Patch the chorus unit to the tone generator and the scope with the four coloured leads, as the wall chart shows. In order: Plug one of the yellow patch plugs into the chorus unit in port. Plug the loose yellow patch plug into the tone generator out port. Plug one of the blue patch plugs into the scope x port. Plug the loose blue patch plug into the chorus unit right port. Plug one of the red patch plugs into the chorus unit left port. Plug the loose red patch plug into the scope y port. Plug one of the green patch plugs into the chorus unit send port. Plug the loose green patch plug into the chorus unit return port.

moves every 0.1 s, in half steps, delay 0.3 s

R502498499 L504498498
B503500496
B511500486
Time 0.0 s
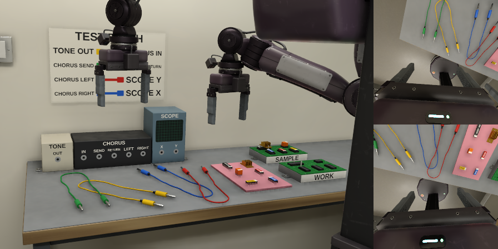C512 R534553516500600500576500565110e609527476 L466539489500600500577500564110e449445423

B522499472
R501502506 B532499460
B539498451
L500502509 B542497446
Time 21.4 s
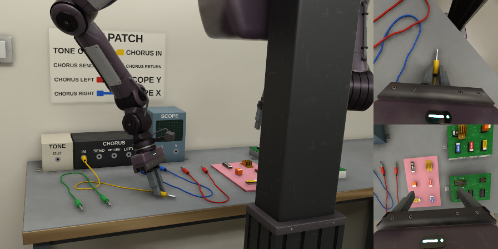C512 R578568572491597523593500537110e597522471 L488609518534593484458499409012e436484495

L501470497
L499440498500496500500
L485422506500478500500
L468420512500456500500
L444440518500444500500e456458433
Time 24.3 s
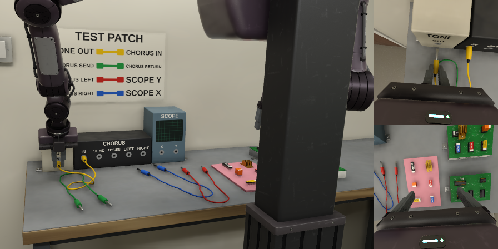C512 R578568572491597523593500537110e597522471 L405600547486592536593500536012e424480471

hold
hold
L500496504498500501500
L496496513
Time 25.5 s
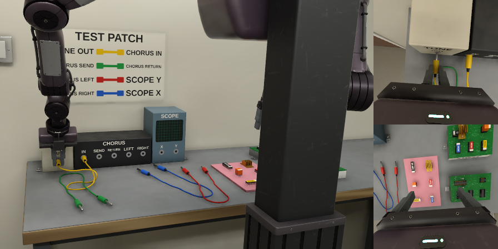C512 R578567572491597523593500537110e597522471 L403601553487593534593500536012e427483477

L487496532
L487496532
L488498529
L492498520
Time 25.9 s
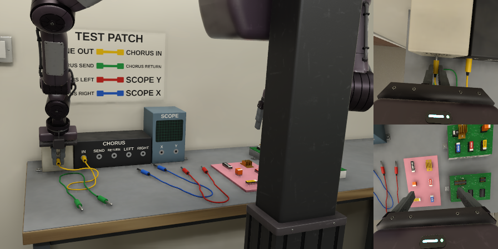C512 R578567572491597523593500537110e597523471 L402601555487594533593501536012e429484480

hold
hold
hold
L497498508
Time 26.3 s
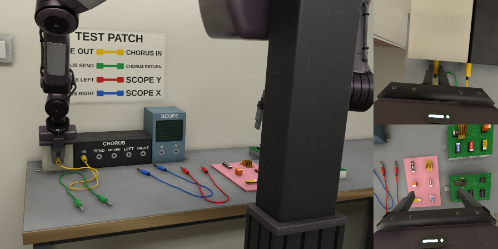C512 R578567572491597523593500537110e597523472 L401601557487594533593500536012e430485483

L500498500
L502498499
L502498499
hold
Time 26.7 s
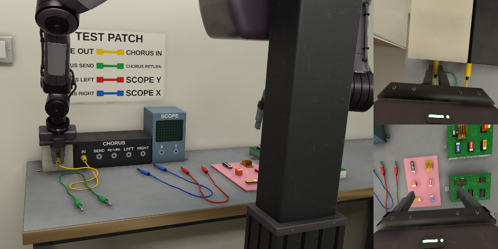C512 R578568572491597523593500537110e597523472 L401601557486593533593501537012e429484482

hold
L502498499503500501524
hold
L502498499
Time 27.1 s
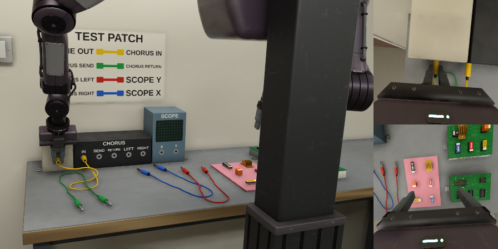C512 R578567572491597523593500537110e597523471 L401601557486593534593501537012e429484481

hold
hold
hold
hold
hold
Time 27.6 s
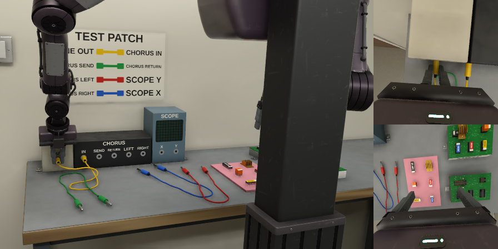C512 R578567572491597523593500537110e597522471 L401601557486593534593500537022e429484481

hold
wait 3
L505492497
L513472491
L527452486500498500500e475464470
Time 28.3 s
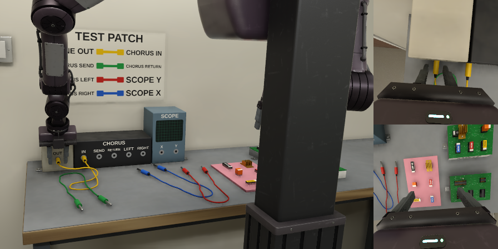C512 R578567572491597523593500537110e597522471 L401601557486593535593500537036e429484480

L561454491500494500500e480468474
L597468504500490500500e492486489
L615482517500486500500e505504509
L618494522500486500500e513516525
